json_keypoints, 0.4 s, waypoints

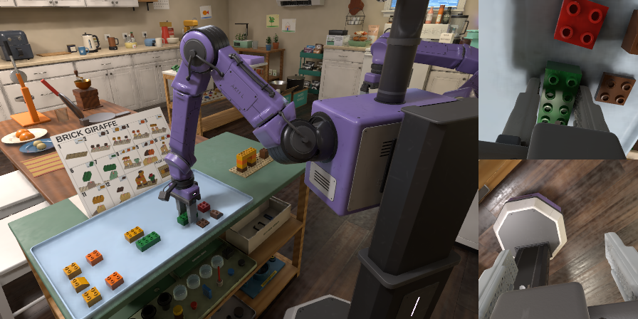R 355 -259 291, 0 0 -100, 0 -100 0, 94. L 303 482 20, 0 0 -100, -85 -52 0, 38. Base. Camera -465 564 618, 84 -29 -46, -34 -94 -2
{"right": {"points": [354.9, -259.5, 410.7, 354.9, -202.5, 290.8, 354.9, -316.5, 290.7]}, "left": {"points": [303.3, 482.2, 140.1, 278.4, 467.3, 20.1, 327.7, 497.1, 20.0]}, "base": [0.0, 0.0, 0.000]}

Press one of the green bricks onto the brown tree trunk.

{"right": {"points": [354.8, -259.8, 410.6, 354.8, -202.8, 290.7, 354.7, -316.8, 290.6]}, "left": {"points": [303.4, 482.1, 139.9, 280.0, 468.1, 19.9, 326.6, 496.4, 19.9]}, "base": [0.1, -0.1, 0.000]}
